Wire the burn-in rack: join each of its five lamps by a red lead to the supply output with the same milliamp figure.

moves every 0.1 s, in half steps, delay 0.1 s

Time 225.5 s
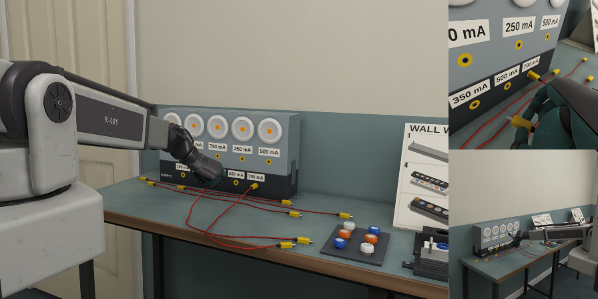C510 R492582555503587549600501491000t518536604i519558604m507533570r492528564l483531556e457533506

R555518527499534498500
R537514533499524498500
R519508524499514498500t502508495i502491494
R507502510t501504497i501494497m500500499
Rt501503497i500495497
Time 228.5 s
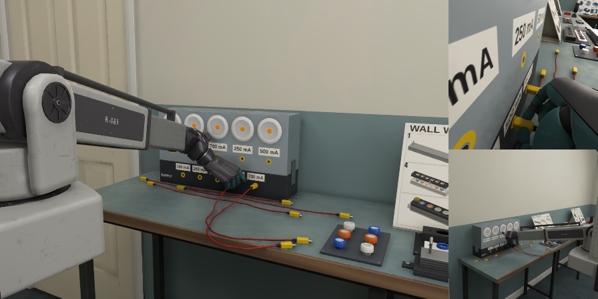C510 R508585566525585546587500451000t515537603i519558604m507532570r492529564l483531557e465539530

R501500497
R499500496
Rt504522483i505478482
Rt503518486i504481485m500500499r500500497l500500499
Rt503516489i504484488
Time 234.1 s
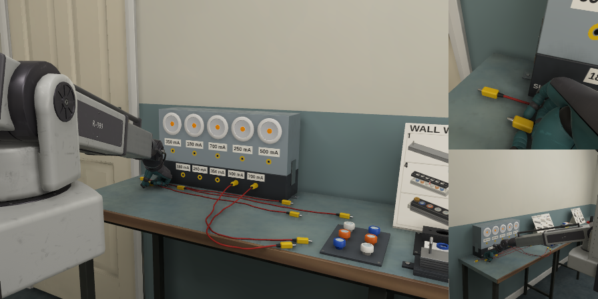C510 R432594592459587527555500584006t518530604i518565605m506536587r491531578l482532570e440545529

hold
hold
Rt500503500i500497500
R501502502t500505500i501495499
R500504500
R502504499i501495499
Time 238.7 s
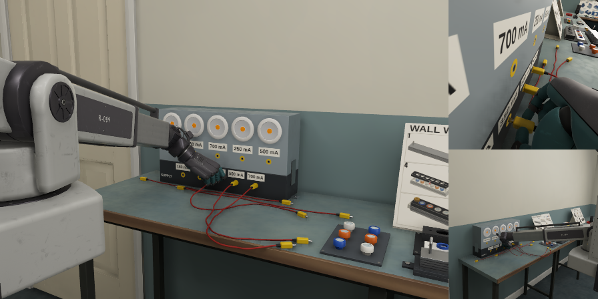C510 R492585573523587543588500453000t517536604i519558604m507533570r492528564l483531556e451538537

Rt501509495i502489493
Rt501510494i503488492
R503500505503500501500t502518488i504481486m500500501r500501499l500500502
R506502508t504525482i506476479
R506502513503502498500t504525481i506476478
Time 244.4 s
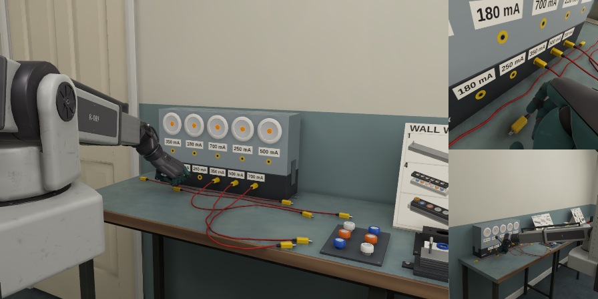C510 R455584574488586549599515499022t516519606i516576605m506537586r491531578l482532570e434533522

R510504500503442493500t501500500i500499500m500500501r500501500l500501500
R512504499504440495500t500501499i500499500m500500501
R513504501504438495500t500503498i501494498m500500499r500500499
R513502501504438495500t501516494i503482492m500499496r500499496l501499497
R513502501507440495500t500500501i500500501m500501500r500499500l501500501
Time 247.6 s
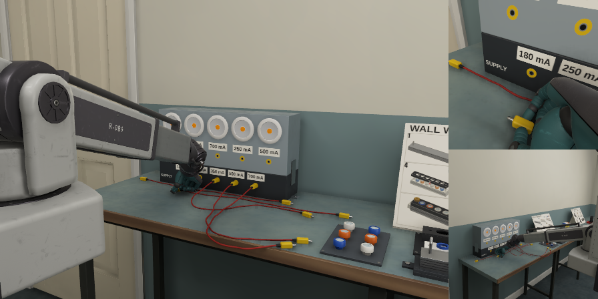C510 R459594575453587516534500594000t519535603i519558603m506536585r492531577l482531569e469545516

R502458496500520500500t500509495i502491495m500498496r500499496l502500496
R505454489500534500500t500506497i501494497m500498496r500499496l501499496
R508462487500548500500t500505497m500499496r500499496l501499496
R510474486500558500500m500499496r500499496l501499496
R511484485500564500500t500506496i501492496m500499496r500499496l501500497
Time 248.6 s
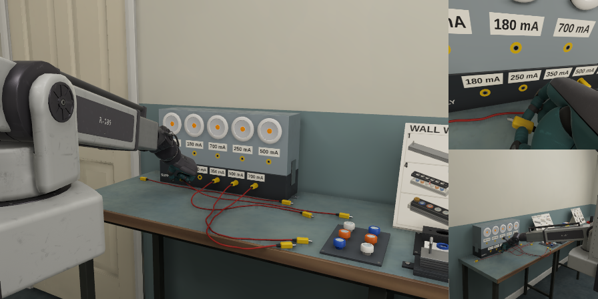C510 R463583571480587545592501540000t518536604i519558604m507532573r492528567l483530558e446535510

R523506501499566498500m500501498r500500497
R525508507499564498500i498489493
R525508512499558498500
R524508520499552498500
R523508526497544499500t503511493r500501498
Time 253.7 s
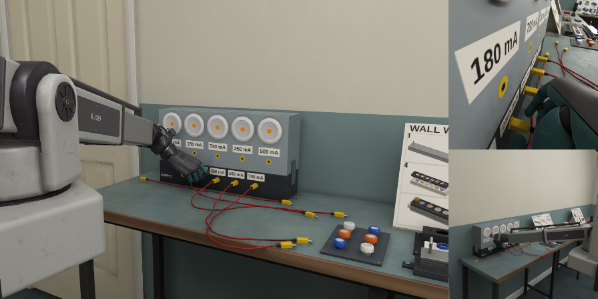C510 R476584581525585546588501452011t517526604i517570606m507534584r491531578l482532569e437538545

R463474496499492503500t499493502i499507500m500501502
R443484515501488504500t499491503i499510501m500502502
R425492532502484506500t498490505i498510505
R408496546501482509500t499493503
R398496553501480509500i499503503
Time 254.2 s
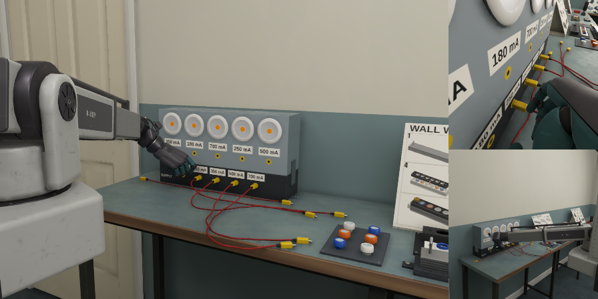C510 R461579584518585549592504460028t516515608i516581609m506536587r491531579l482532570e428532543

R395494556501480509500
R392494555501480509500
R397494552500480510500
R406494548500480510500
R419498544501482509500
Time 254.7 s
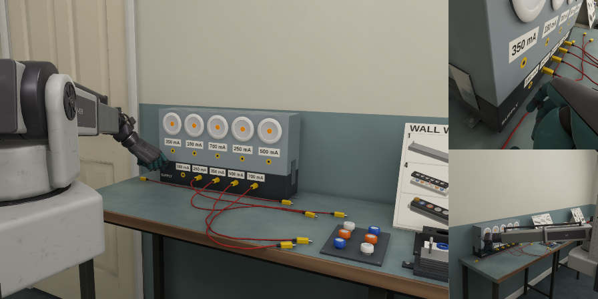C510 R432578598503586551597511476031t516513609i515583610m506536587r491531579l482532570e410529551

R434506541500484507500
R456518535500488507500
R480528528501492504500
R497524517
R502512506
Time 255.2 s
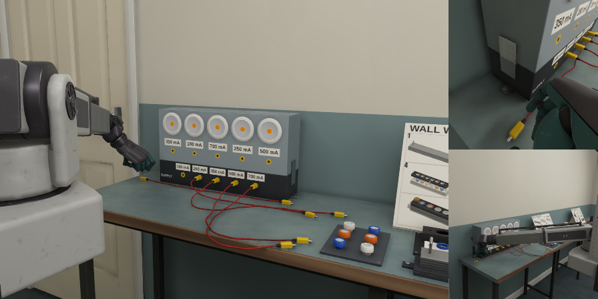C510 R419581607493586550598515487032t516513609i515583610m506536587r491531579l482532570e401531558

R503502501
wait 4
R503498501
hold
hold
R504504502500488500500
R507512507500478500500
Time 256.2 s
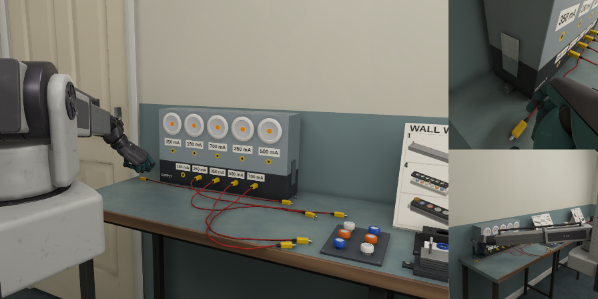C510 R419582608492586551598516488032t515513609i515583610m506536587r491531579l482532570e401532559

R508522509500476500500
R506528505501478502500
R499530491501482502500
R491526472500486500500
R482514456500486500500
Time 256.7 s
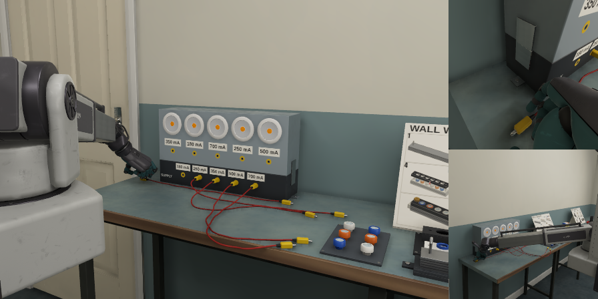C510 R419589608483586548598516507032t515513609i515583610m506536587r491531579l482532570e405537555

R479500452500486500500
R483478461500490500500
R489464474500494500500t500502498i500498497
R498468487500488500500t501506497i501495495
R502484496501476497500t501508496i501492496
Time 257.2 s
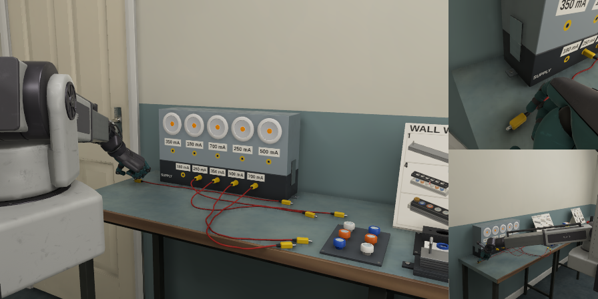C510 R415585598479586546597515517030t516514608i515581609m506536587r491531579l482532570e404535544

R508496502502464496500t502510497i502490498
R509502503501456494500t500505499i500499499r500500499
R511504505503450493500t501513496i502488495m500499497r500499497l501499498
R513504505505444494500t500500499i500497499m500500501r500500499l500500501
R513504505507442495500t500501499i500497500m500500501
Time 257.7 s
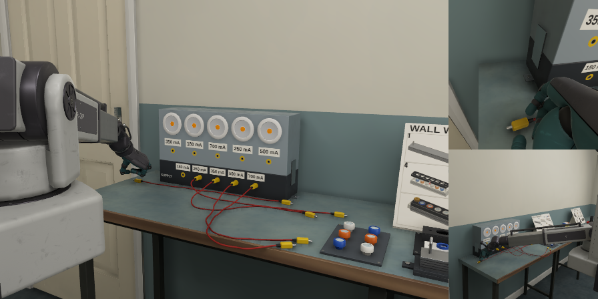C510 R416585599467587537585510551009t517528604i518569604m506536585r491531577l482532569e412534539

R513502505507442495500t501505498i501493498m500500499r500500499l501500500
R513500505507446495500t500498501i500500501m500501500r500500501l500500501
R511502505505450497500t500501500i500497500m500501500r500500499
R509504503506456498500t500497501i499504502m500500501r500500501
R507508503506462498500m500500501r500500499
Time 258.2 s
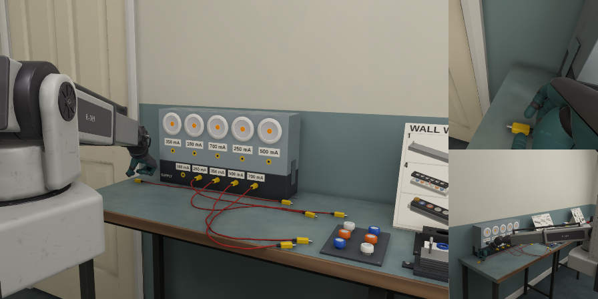C510 R418586599457587523552504585009t517528604i518566604m506537586r491531578l482532570e428537538

R507512503504470499500
R504514502504478499500
R503510501503488501500
hold
hold
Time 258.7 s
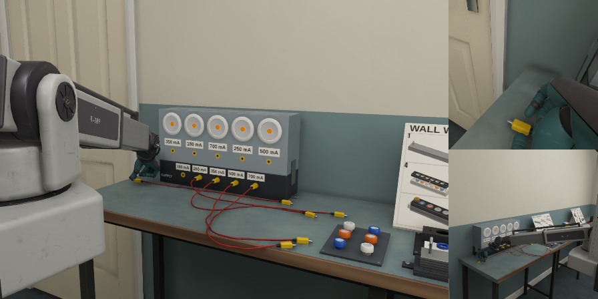C510 R419589600453587517534500594010t518527604i517569605m506537587r491531578l481532570e436541539

hold
R501500502t500501500i500498500
R502504506t500505499i501494498m500499498r500499498l501500498
R501508509t500502500i500498499m500499500r500500499l501501500
R501508509t500500501i500501500m500500501r500500501
R502508506t500498501m500501501r500500501
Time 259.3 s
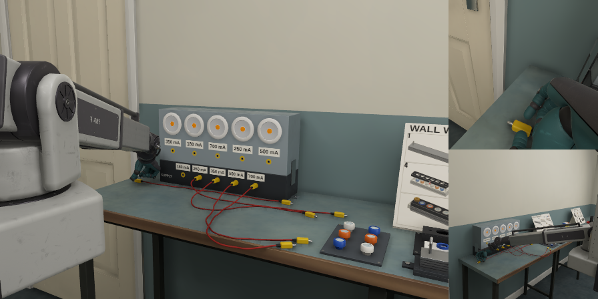C510 R418590601453587517534500594006t518530603i518565604m506536586r491531577l482532569e436541541

R501508502
R502510499t500501499i500499500
R502510499t501506498i501494498m500499498r500500497l501499499
R503510501t500502500i500499500m500499500r500500499l500500501
R503510501t500500501
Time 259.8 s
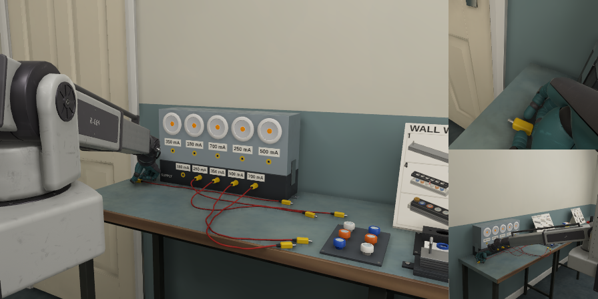C510 R418592601453587517534500594004t518531603i518564604m506536586r491531577l482532569e436544541

R502510499m500500501
R502510499
R500508500t500499500
R502498499m500501500
hold
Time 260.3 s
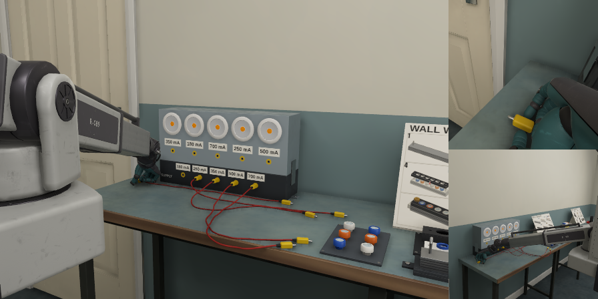C510 R418594601453587517534500594005t518530604i518565604m507536586r491531578l482532570e436545542

Ri499500501
hold
Ri500500501
hold
Rt500503500i501497500
R501502502t500505500i501495499
R501504502
Ri500495499
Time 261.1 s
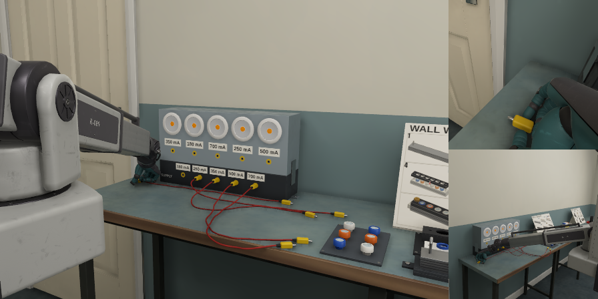C510 R418594601453587517534500594003t518532604i519563605m507537587r491531578l482532570e436545541

R502502499i500495499
Ri499500500
Rt500502498i501496498m500499499r500500499l501500499
Rt500507496i502491495m500498496r500499496l501499497
Rt501511494i503488493l502499496
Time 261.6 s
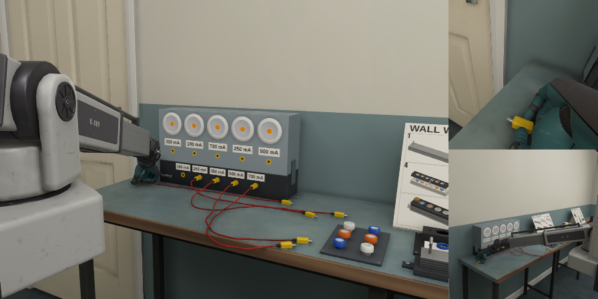C510 R418594601453587517534500594000t518535604i519560604m507537586r491531578l482532570e436545542

Rt500510495m500498496r500499496l502499496
Rt500509496i499491495m500498496r500499496l502500496
Rt500510495m500498496r500499496l501500496
R502502499500498500500t501511493i497490494m500499496r500499496l501499496
R503498501500500500500i502488493m500499496r500499496l501499496
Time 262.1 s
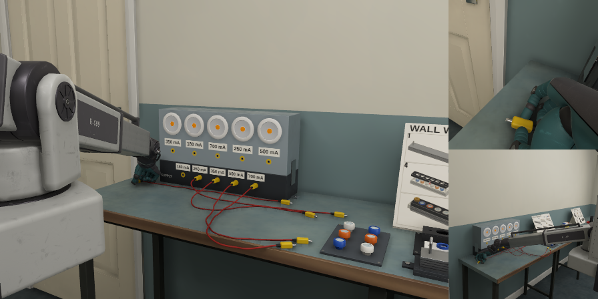C510 R418594601453587517534500594000t518536604i522558603m507534581r492530573l483531564e436545542

R502480499500514500500m500499496r500499496l501500496
R502458492500528500500t500509495i502490494m500499496r500499496
R500446476500542500500t500508495m500499496r500499496
R503446462500552500500t500507496i502492496m500500496r500500496l500500498
R502452450500560500500t501508495i502491495
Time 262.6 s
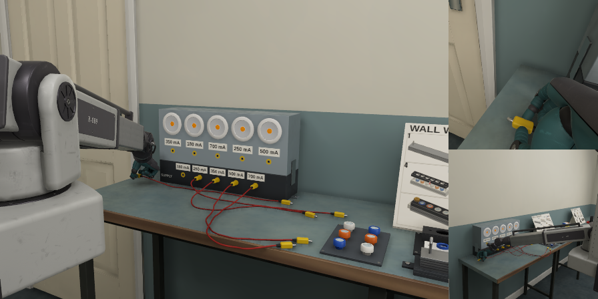C510 R419587599457587524549500587000t518536604i519558604m507532574r492528567l484531558e430539537

R507460444499564498500t501509495i502490494m500501497r500500497
R520470445499566498500t501510494i502488493r500500497
R535480449500566500500t501511493i502488492
R555494457500566500500
R572506467499568498500
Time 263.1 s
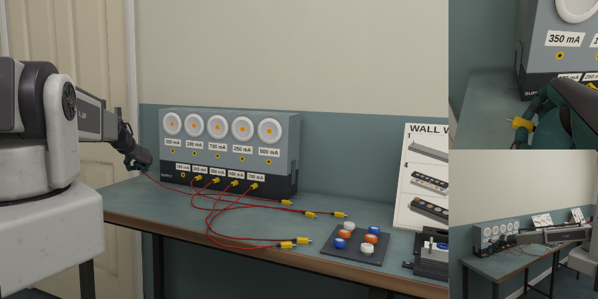C510 R423578587476587544588501548000t518536604i519558604m507533570r492528564l483531556e415531524

R589518475499568498500
R597524482497568499500
R595526490497564499500
R585524500497560499500
R568520511497552499500
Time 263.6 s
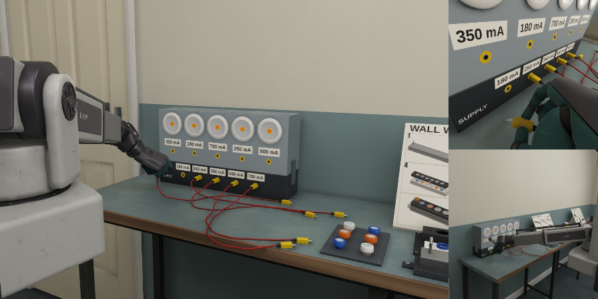C510 R445581581504587550600501491000t518536604i520558604m507533570r492528564l483531556e418534531

R554516521497544499500
R537512528497536499500
R524508527499528498500t502507496i501491495
R513504518500516500500t502504498i500494497
hold
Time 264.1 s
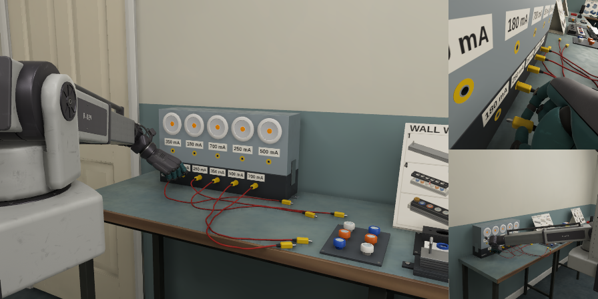C510 R458585586522587544590500455000t518536604i520558604m507533570r492528564l483531556e423538549

hold
Rt500505497
hold
R504500502500498500500
R505502504500496500500
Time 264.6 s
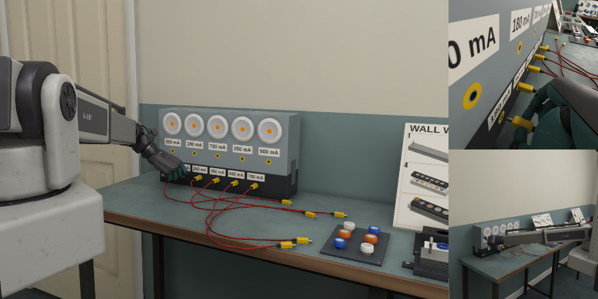C510 R458585587523587543588500453000t519536604i519559604m507533570r492528564l483531556e423538551

R505502507
R505500507
R506498508
R507500507
R506500505
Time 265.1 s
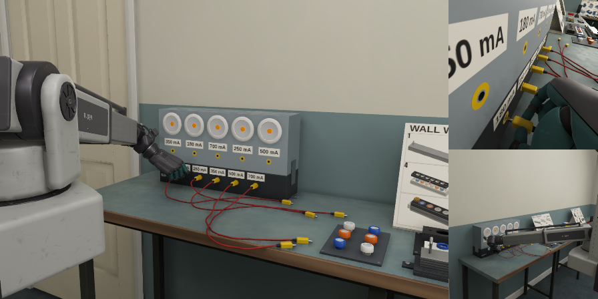C510 R459586588522587544589500455000t518536604i519559604m507533570r492528564l483531556e424538552

R503500505
Rt501506497i501493496
Rt501507496i501492495
Rt502508495i502491494
Rt501509495i502490494
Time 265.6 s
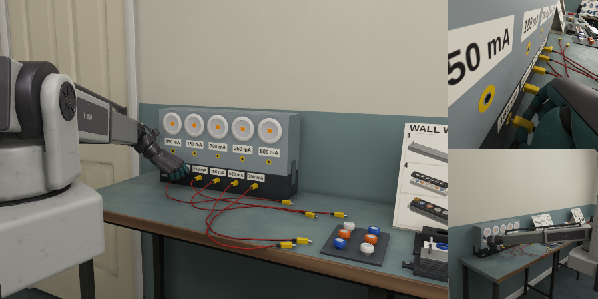C510 R460586589522587544589500455000t518536604i519559604m507533570r492528564l483531556e424538552

Rt502511494i503488493
R505500504t502519488i504482487m500500502r499501499l500500503
R506500508502502499500t504526480i506476479
R508500512503502498500m500500501l501500502
R507500514503502498500t504527480m500500499r500500498l501500500
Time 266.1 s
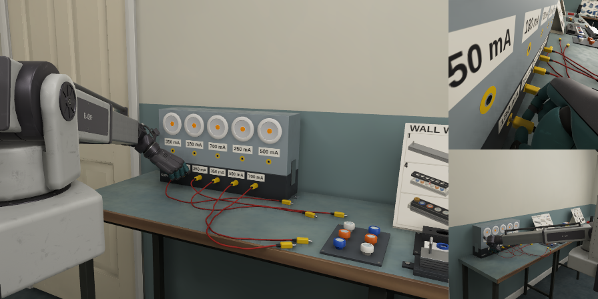C510 R460586590523587544589500454000t518536604i519557604m507533571r492529565l483531557e424538553

R509500516504504499500t505527479
R510502518504504499500
hold
R506502513t505526479i506476478
R506500508
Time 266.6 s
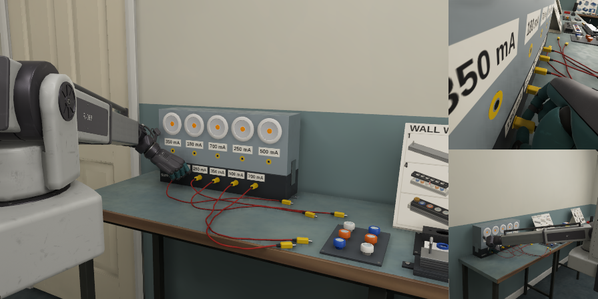C510 R461586591525585546588500452000t516537604i519558604m507533570r492529564l483530556e424539554

R501500502
R500500500
R499500498
hold
hold
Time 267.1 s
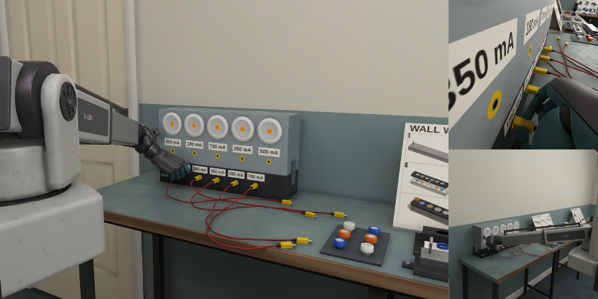C510 R461586591525585547588500452000t517537604i519558604m507533570r492529564l483530556e424539554

R503500501t504522483i505479483m500500499
Rt501511494i502489494r500500499
Rt500499500i500501500m500500501r500500501l500500501
Rm500500501r499500500l499500500
R502498499t500499500r500500499l501500500
R499492496t500499500i500500499r500500499l501500500
R495482489t500498500i500501500l501500500
R492472478500502500500t500498499
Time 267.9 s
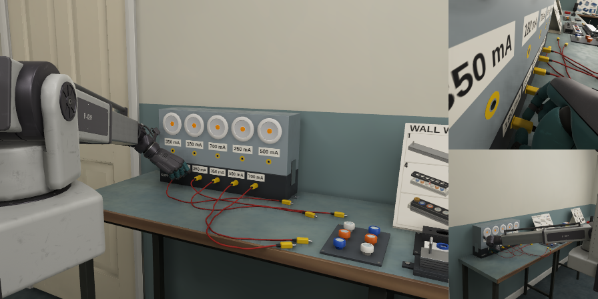C510 R460585590525585546588500452000t517535605i519561604m507533571r492529565l483530556e424538553

R495472462500508500500t500495499i499505501m500500502r500500502l500500502
R504480446500516500500t501493500i499507501m500501508r499501505l500500505
R526490429498518501500t500494500i498507501m500502509r500501506l500501510
R547496414498518501500t500496500i499504500m500502509l500501507
R562502404498518501500m499503508r500501503
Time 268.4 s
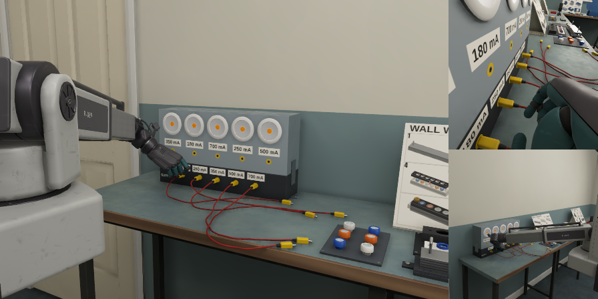C510 R463579577530585543582500443009t517527604i517568605m507534578r492529571l483531563e424533545

R569504399497518499500m499501505r499501503l500501502
R574506396497518499500m500501504r499501503l500501502
R574506396498518501500r499501503l500501502
R574504396498518501500m500501502r500501503l500501502
R574504396498518501500l500501502
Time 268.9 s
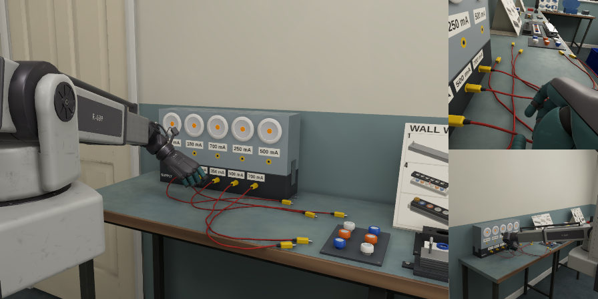C510 R481580550535586538572500431012t517526604i517569605m507535586r491531575l482532566e438534526

R574504396498516501500r500500502l500501502
R574504396497516499500l500500504
R574502396499518498500
R574502396500518500500l500500501
R573500394498518501500l500500501
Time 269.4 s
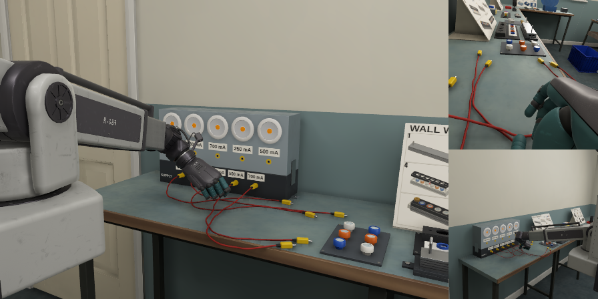C510 R500581522540586532561500421012t517526604i517569605m506536586r491531578l482532570e454534505

R573498394497518499500
R573496394497516499500
R573498394498516501500
R573498394498518501500
R571498395500518500500
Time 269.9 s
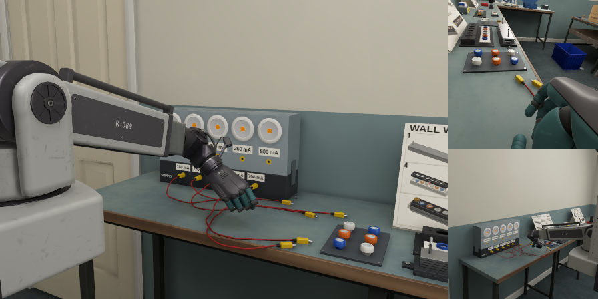C510 R519581494543587525549501413012t517526604i517569605m506536586r491531578l482532570e470532484

R567500400499516498500
R563504408497516499500
R554514424498518501500
R544526440498518501500
R528536463497516499500
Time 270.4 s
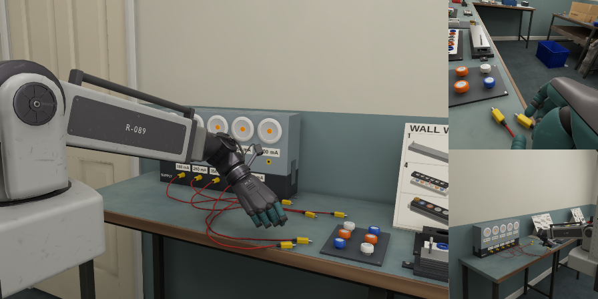C510 R535582470546587518535501406012t517526604i517569605m506536586r491531578l482532570e484533467

R514540485499514498500
R505528497
hold
hold
hold
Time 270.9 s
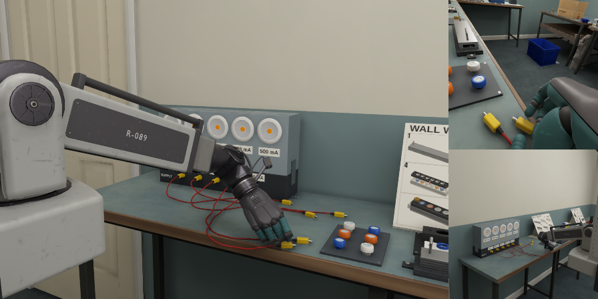C510 R537589466548587514528500404012t517526604i517569605m506536586r491531578l482532570e488539466

hold
hold
R502500503
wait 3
R503508491t500501500i500499500
R505514482t501505499i501496499m500499498r500500497l501500499
R505520487t500503500i500497500m500500501r500500499l501500500
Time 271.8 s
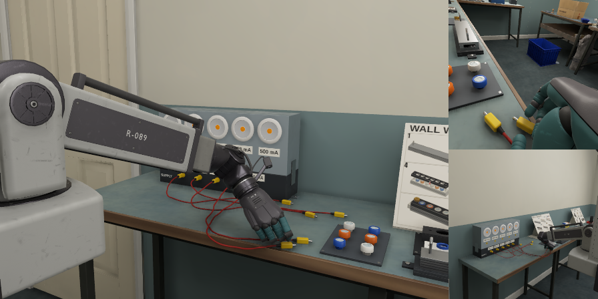C510 R537589466548587514528500404012t517526604i517569605m506536586r491531578l482532570e488539466

R504520495t500502499i500498499m500501500
R502518499t500505498i500495498m500499498r500499497l501500498
R501512502t500501500i500497500m500500501r500500501l500500501
R501508502t500502501i500496500r500500501
Rt500502501i500496500m500501502r500500501
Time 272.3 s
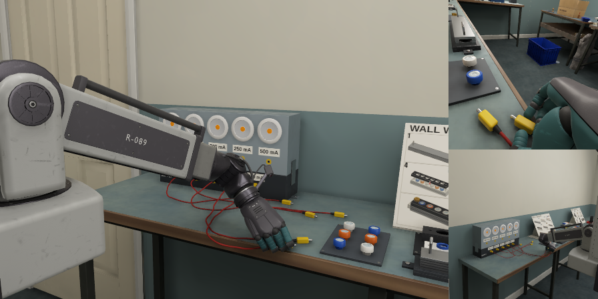C510 R538594464548587514528500404003t518532603i518564604m506535585r491531577l482532569e489543465

R503504501t500503501i501496500
R503504501i501496499
Rt499504500i500496499
Rt499502500i500499500
Rt500505498i501495498m500499498r500500497l501500499
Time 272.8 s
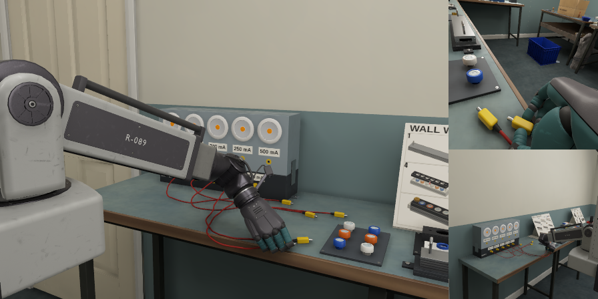C510 R538594464548587514528500404000t518533604i519559604m506536587r491531579l482532570e489543465

R503504501498500501500t500509495i502491494m500498496r500499496l502499496
Rt500512494i502488493m500498496r500499496
R503500501m500498496r500499496l502499496
R499480506500496500500m500498496r500499496l502499496
R494458516500490500500t500512494m500499496r500499496l501499496
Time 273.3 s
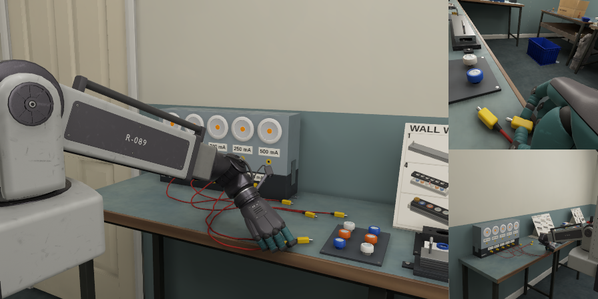C510 R538594464547587514528500404000t518535604i523557603m507534582r492530575l483531566e489543465

R481446542500484500500t501509495i497492495m500499496r500499496l501499496
R467448572500482500500t502507496i497494496m500499496r500499496
R458454597500482500500t502505496i497494496m500499496r500499496l501500497
R454462609500480500500t502506496i500492496m500499496r500499496
R451466616500480500500t501507495i501490494m500499496r500499496l500501499
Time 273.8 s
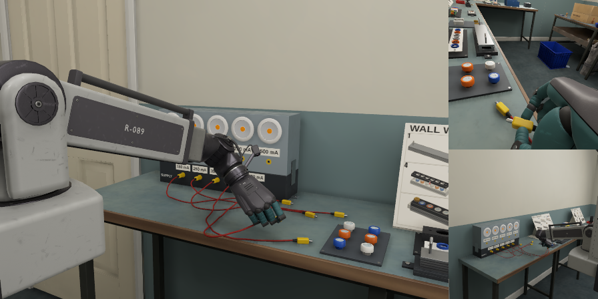C510 R531582478545587520540500408000t517536604i520559604m507532576r492529570l484529560e482533472

R451468616500480500500t500508495i502489494m500500497r500500496l500501499
R450468615501480502500t500510494i502488492m500500497
R450468615501480502500t501511494i503487492m500501498r500500497l500501499
R449470616501478502500m500501498r500500497
R449474616501476502500
